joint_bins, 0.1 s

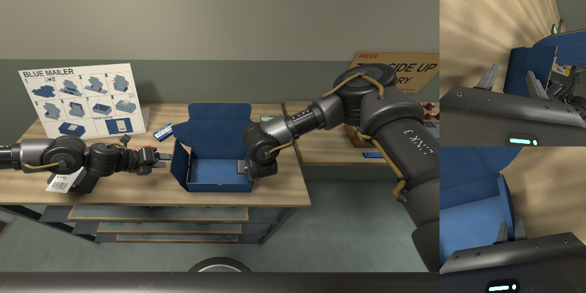R joints 87 10 -121 114 -69 -42 14, 492 -111 32, 47 0 -88, 0 -100 0, 9. L joints 78 58 -113 121 -13 -16 -39, 488 189 90, 41 -63 -66, -1 -73 68, 59. Torso joints 812. Base. Head 0 52. Camera 126 1 641, 62 0 -79, 0 -100 0

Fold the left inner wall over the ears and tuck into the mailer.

128 128 128 128 128 128 128 1 121 127 130 127 139 125 124 138 128 128 128 128 128 128
